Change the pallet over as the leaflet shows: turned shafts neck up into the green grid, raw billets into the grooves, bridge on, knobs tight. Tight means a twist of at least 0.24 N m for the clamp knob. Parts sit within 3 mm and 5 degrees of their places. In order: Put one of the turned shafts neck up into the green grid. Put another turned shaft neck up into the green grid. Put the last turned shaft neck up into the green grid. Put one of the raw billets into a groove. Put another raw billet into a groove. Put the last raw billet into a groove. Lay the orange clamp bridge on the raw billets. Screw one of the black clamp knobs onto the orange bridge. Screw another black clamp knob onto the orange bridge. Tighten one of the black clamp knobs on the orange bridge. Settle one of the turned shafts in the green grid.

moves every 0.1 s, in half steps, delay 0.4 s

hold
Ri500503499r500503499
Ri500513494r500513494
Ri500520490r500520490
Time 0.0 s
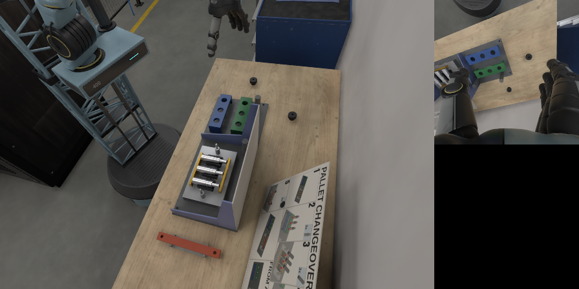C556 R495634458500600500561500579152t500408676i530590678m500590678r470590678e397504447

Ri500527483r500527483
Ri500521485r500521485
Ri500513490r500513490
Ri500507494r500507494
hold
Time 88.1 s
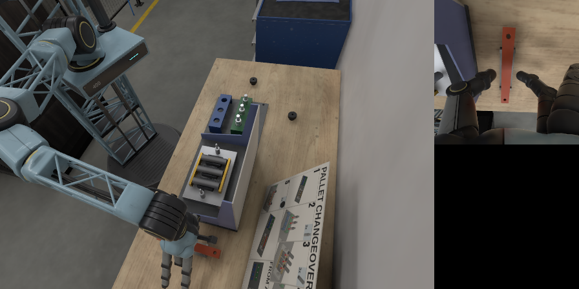C556 R456697289501600500471500404041t500466676i530623659m500531678r470623658e355601340

R498510500
hold
hold
hold
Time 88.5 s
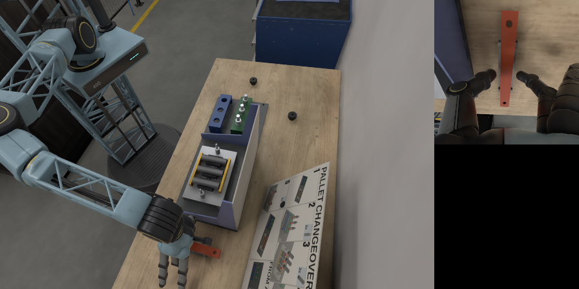C556 R452703290500600501471501404041t500466676i530623659m500531678r470623658e352604339

R500500500t500503500i500502498m500498500
Rt500507500m500494500
Rt500510500m500491500
Rt500511500m500489500
Rt500502499m500497499r500501499
Rt500508497i500500499m500488496r500499501
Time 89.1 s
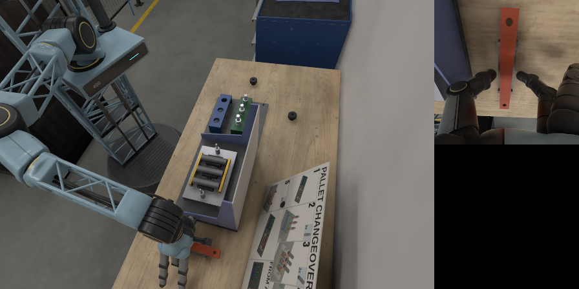C556 R452705290500600501471501404041t500467676i530622659m500531678r470623658e352605339

R500500500t500516493i500497502m500476489r500495504
Rt500522491i500494505m500468485r500492506
Ri500495504m500470486r500492506
R500496500t500522491i500496503m500469485r500492506
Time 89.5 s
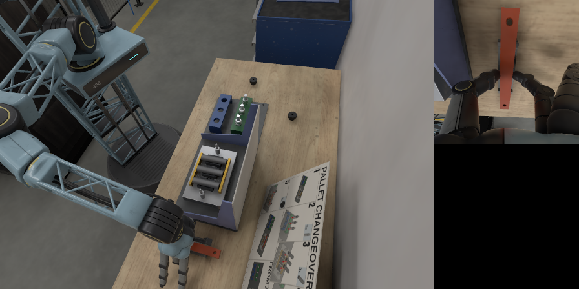C556 R452705290500600501471501404023t500475676i530621660m500522678r470623658e352605339

R500480500i500496503r500492505
R500460502r500492505
R503426508500506500500i500497502r500492505
R506404518500512500500r500492505
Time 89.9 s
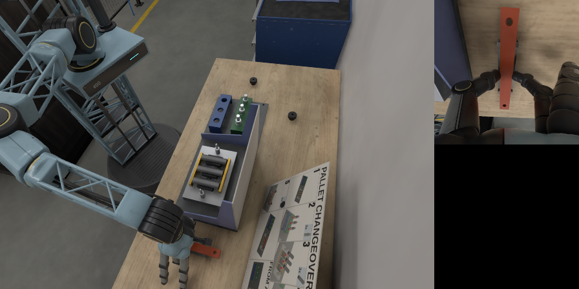C556 R452705290500600501471501404019t500477675i530613667m500520676r470615665e352605339

R509408529500520500500
R512430543500530500500
R519452561500542500500
R525464576502554500500e501464508
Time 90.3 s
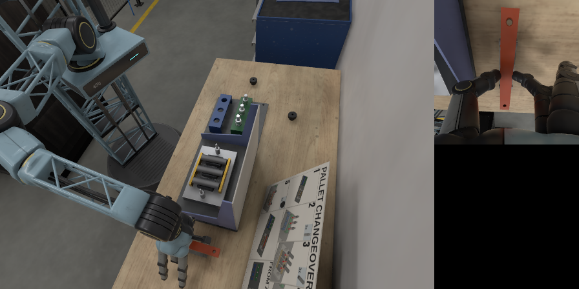C556 R452698291500600501469501405019t500477675i530609670m500520677r470606671e352601340

R528472586502560500500e505462510
R528478588500562500500
R528478590500564500500
R528480592502564500500
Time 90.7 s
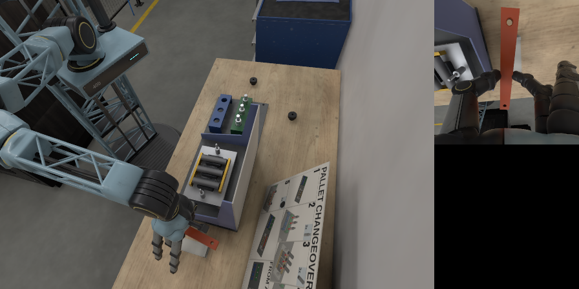C556 R455683299500600500449500414019t500477675i530608670m500520677r470600674e350589342

R526482590502564500500
R528482590502564500500
R528484592502566500500e530458519
R528486590500564500500e534460519
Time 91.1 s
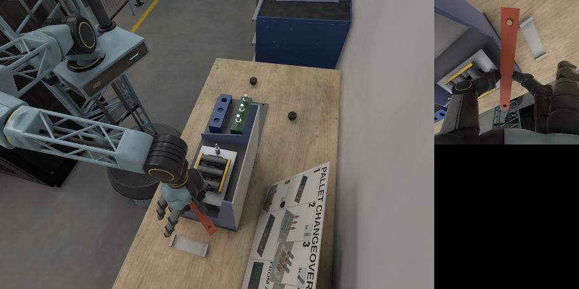C556 R461678318501600499416500445019t500477675i530608670m500520677r470600675e352579344

R526494586500560500500e536462521
R520506569502548500500
R514520547502532500500
R506526522500516500500
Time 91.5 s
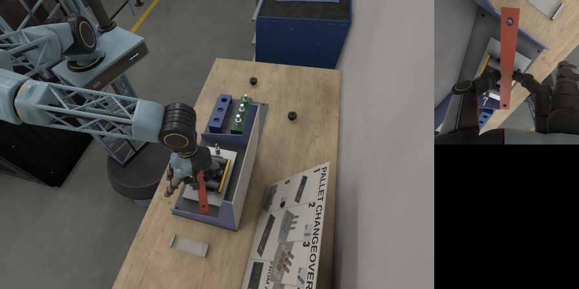C556 R467676337501600499400501490019t500477675i530608670m500520677r470600675e357569349

R503524510500506500500
R500512502
hold
hold
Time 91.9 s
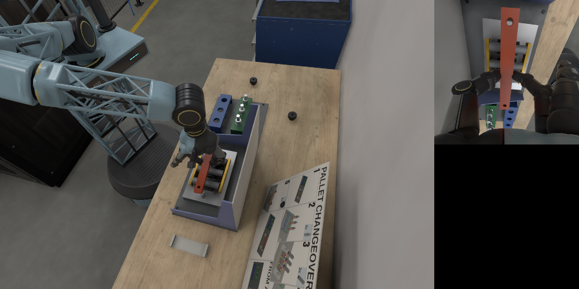C556 R471678351500600499403501526019t500477675i530608670m500520677r470600675e364564352

hold
hold
hold
R500498502
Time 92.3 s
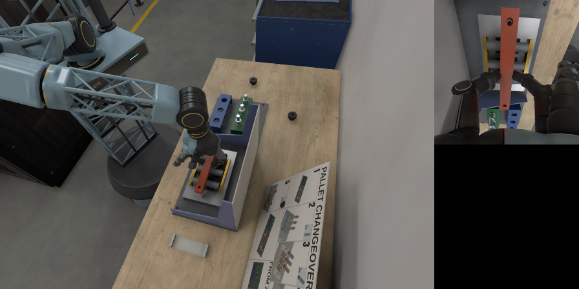C556 R471681352500600499404501528019t500477675i530608670m500520677r470600675e366565352

R500500502500502498500
R500504500
R498504500
R500506500
